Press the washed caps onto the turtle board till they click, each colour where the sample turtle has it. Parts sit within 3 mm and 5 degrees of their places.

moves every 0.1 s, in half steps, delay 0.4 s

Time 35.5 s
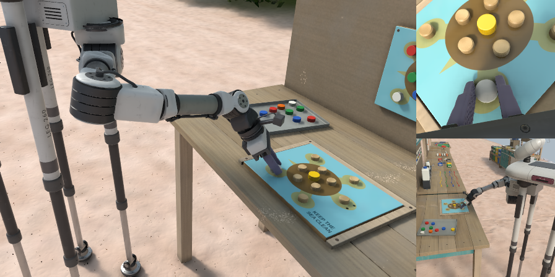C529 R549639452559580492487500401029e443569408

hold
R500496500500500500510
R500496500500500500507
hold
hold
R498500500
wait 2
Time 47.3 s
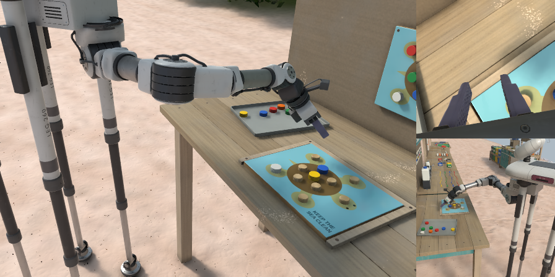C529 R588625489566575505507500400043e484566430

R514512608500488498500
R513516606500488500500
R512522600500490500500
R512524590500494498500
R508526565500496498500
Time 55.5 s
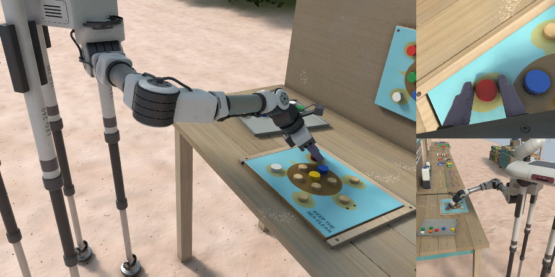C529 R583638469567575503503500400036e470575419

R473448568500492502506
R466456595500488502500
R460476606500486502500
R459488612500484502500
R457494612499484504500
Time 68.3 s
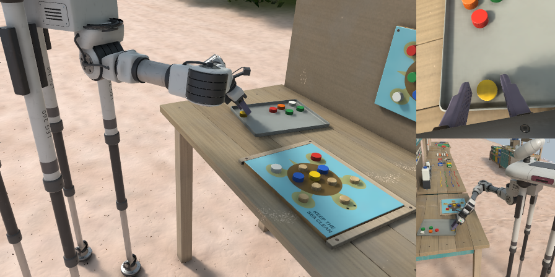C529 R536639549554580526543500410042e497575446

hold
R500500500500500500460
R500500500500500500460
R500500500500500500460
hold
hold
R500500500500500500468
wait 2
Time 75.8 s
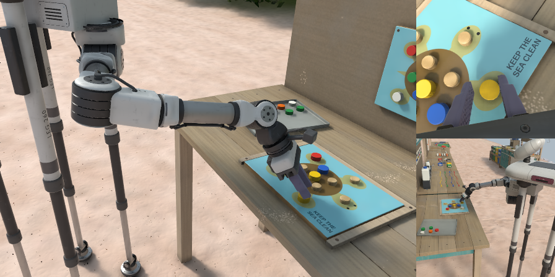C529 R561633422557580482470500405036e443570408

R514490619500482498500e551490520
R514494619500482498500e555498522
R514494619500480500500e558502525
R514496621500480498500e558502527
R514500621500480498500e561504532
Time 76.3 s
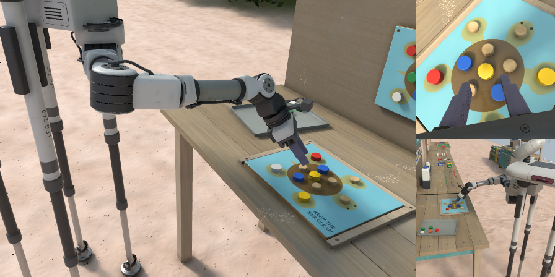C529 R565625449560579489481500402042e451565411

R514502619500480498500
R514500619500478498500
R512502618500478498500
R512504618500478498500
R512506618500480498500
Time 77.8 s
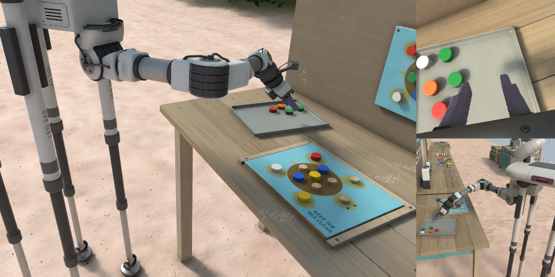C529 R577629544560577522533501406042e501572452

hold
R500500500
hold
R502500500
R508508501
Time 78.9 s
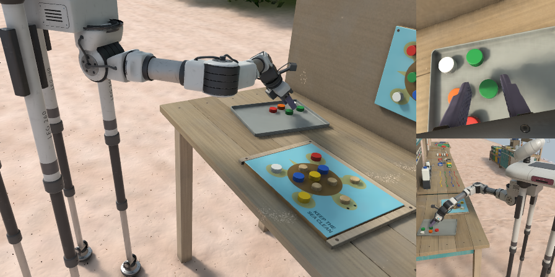C529 R581636556560577523536500407042e506577463

hold
hold
hold
R500500500500500500460
R500500500500500500460
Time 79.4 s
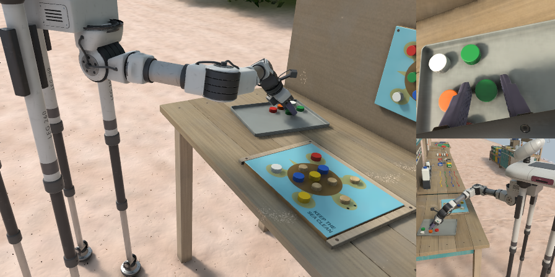C529 R581641556560577523536500407042e507579464

R500500500500500500460
hold
R500500500500500500466
hold
R500488500
R500470500
R499450486500502500500
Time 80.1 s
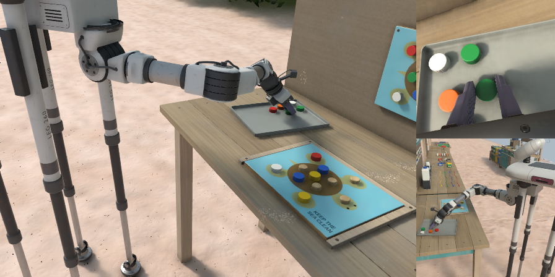C529 R581641556560576523536500407029e507580464

R496438458500504500500
R493440428500508500500
R491454407500510500500e464466430
R491472395500512500500e455472422
R490482388500514500500
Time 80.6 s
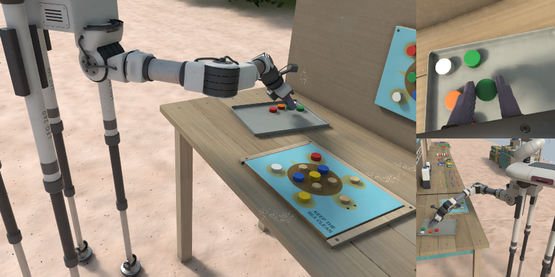C529 R581632553561576522534500406029e505575460

R491488386500516500500
R489494386500516500500
R488498388500516502500
R488500388500518502500e444492441
R489502386500518500500e443492447
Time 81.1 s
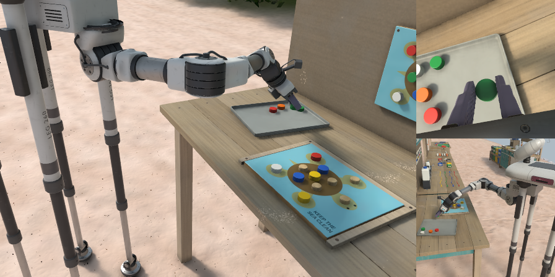C529 R578624529563576516525500403029e497569445

R489504386498518500500e441496448
R489506386500516500500e436498449
R491506386500516500500
R489510386500514500500
R488514388498514500500
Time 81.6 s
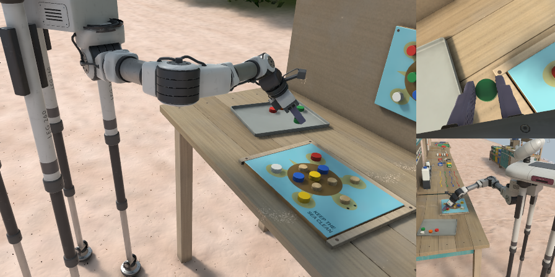C529 R574624497564576506508500400029e479568426

R488518392500512500500
R490522400500510500500e450508474
R491524419500508500500e457504480
R494524444
R496520469
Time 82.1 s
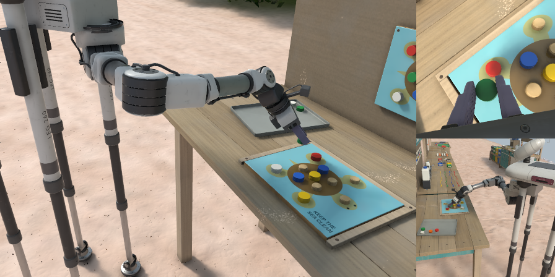C529 R571627470565576498497500400029e465568417

hold
hold
hold
hold
R502508498
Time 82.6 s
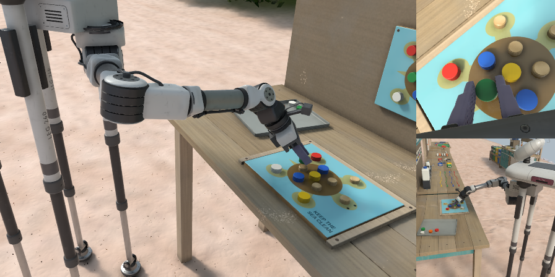C529 R569632455565576495493500400029e456571412

R502514498
R502518500
R500514500
R500514500
R500516500
R502522500
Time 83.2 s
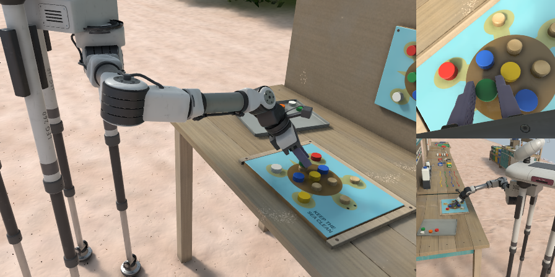C529 R570634455565576495492500400029e456572412

R504528501
R504524499
R504528499
R504528499
hold
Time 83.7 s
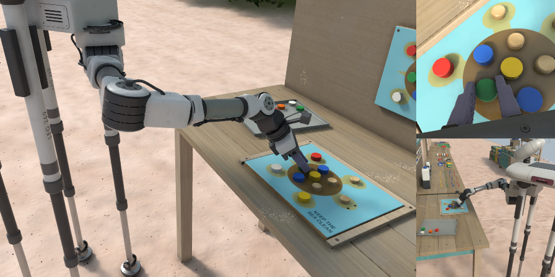C529 R570638455565576495492500400029e456575412

hold
R502512500
R500498500
R500496500
hold
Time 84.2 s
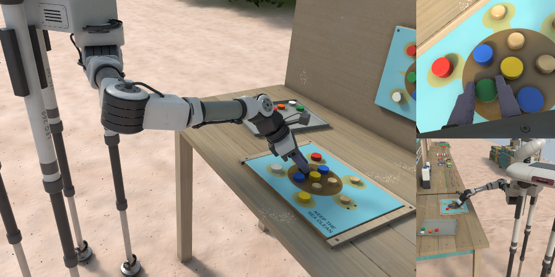C529 R570639455566575495492500400029e456576412

hold
hold
hold
R500496500500500500510
R500496500500500500507
hold
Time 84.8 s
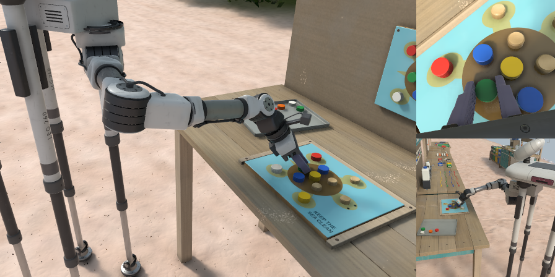C529 R570639454564576495492500400029e456575412

hold
hold
hold
hold
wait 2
R500482502
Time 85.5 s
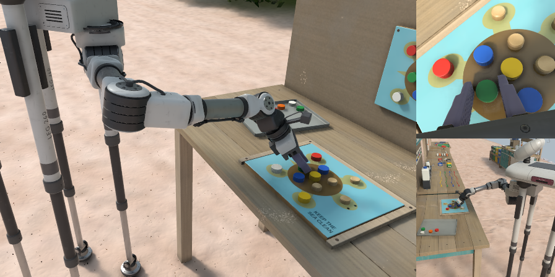C529 R570638454565576495492500400036e456575412

R499462508
R498448534500496500500e509462506
R496448566500492500507
R495460595500490500500
R492474606500488500500
R493484613500484500500
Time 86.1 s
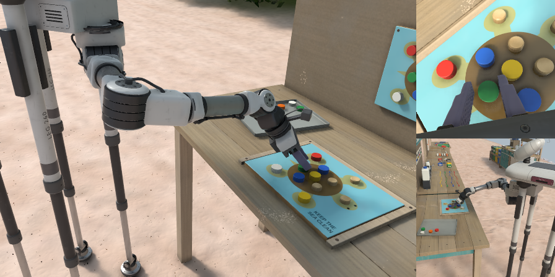C529 R569633456564576495493500400036e457571413

R493490615500482500500e551490530
R492494617500482500500
R490498616500482502500
R491500614502480502500
R491502614502480500500
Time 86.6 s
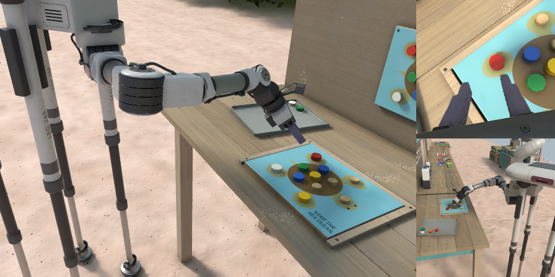C529 R568625481565576503504500400043e468567419

R493504615500482500500
R492506617500482500500e559502554
R491508614500482500500e556502557
R491510614500482500500e557506566
R491512614500482500500e553512565
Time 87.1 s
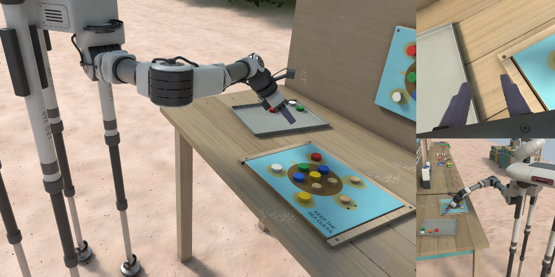C529 R566625511563577513521500402043e483568430

R491514612500484500500e550514568
R490520606500488500500e546514570
R493522594500490500500
R495522570
R496522544
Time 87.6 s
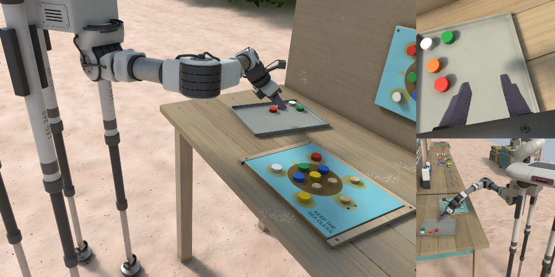C529 R565627541560577523536500407043e498570447

R498516520
hold
hold
hold
R507506503
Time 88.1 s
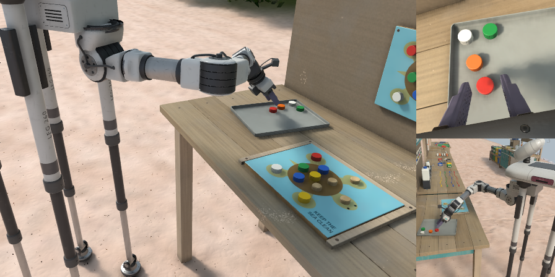C529 R563633559558577526541500409043e505574459

R513516505
R513528505
R510534502
R504530503
R502520500
R500510500
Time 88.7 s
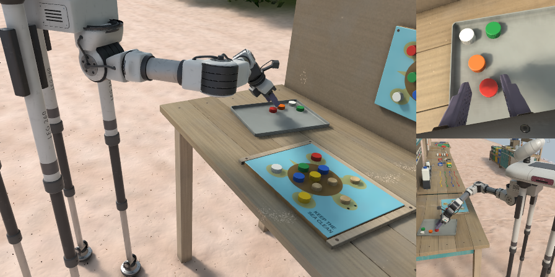C529 R565634560558577526541500409043e505575460

R500504500
hold
hold
R500500500500500500460
R500500500500500500460
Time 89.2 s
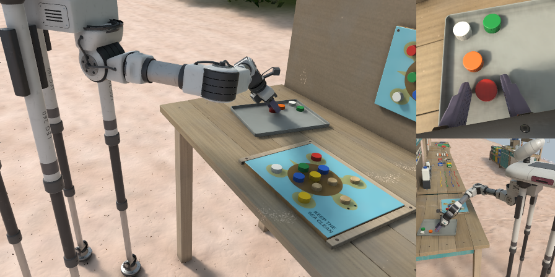C529 R566641561558577526541500409043e506579461

R500500500500500500460
hold
R500500500500500500470
hold
R500490500
R500470498
R501450482
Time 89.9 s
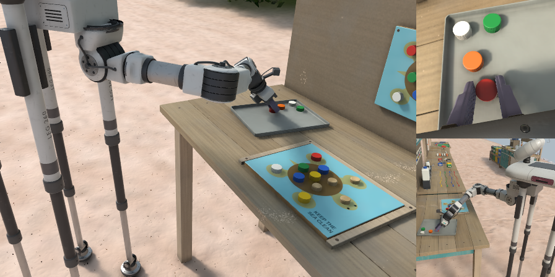C529 R566641561558577526541500409029e506579461

R502440456500504500500
R506442426500508500500e470458442
R508456404500512500500e460462429
R508470392500514500500
R509482388500516500500
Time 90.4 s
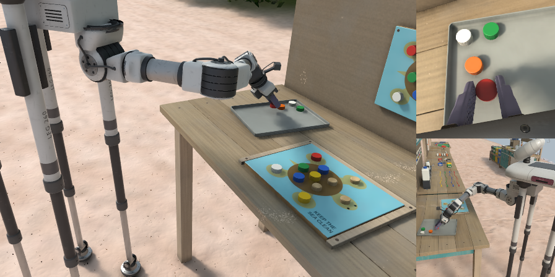C529 R566634558559577526541500409029e505576460

R509488386500516500500
R510492384500518500500
R510494384500520500500
R507496385500520502500e445486447
R507498385500520502500
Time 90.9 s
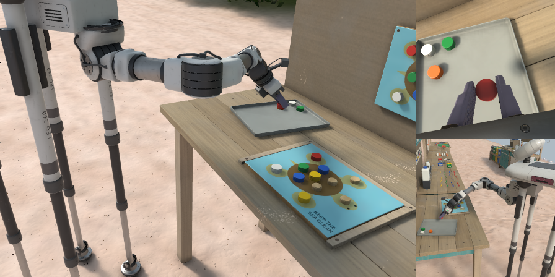C529 R568624530562577519529500404029e492568439

R510500384500520500500
R510502384500520500500
R508504383498520500500
R507504385498520500500e449498466
R507506385500518500500e451496470
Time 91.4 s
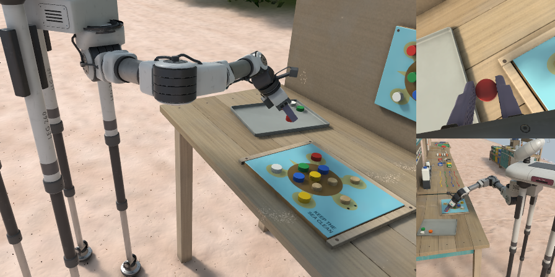C529 R569623499563577508511501401029e477567425

R508506383500518500500
R508508383500518500500
R507510385500518500500
R507514387500516500500
R506516389498514500500
